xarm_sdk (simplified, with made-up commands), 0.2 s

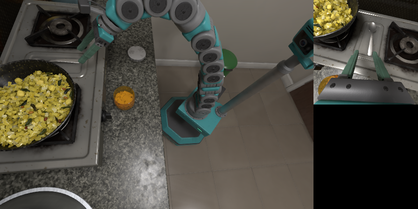R 500 -437 996, 58 -39 -71, -57 -82 -2, 44. Camera 660 -54 1432, -40 -16 -90, -64 76 15
arm.set_servo_cartesian([500.3, -437.3, 995.6, -178.6, -44.4, -35.4])
arm.set_gripper_position(468)

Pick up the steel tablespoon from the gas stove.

arm.set_servo_cartesian([499.8, -456.2, 995.4, -179.8, -45.0, -37.1])
